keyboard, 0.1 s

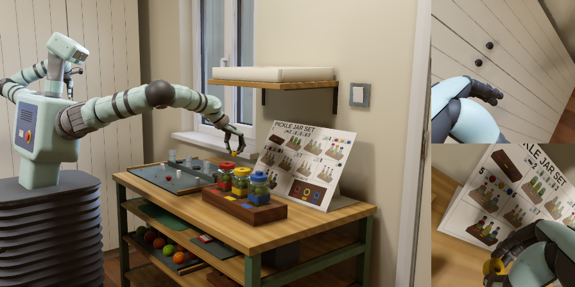R 71 352 1646, 0 100 1, 99 0 17, 17, tips 13 24 104, 20 53 105, 5 53 105. L -725 179 2166, 0 100 -1, 26 -1 -97, 81, tips 13 10 103, 18 -89 104, 3 -90 105. Base. Camera 525, 0 19 98, 100 1 0

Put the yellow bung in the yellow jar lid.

R> d2 r5 s27 e6 x14
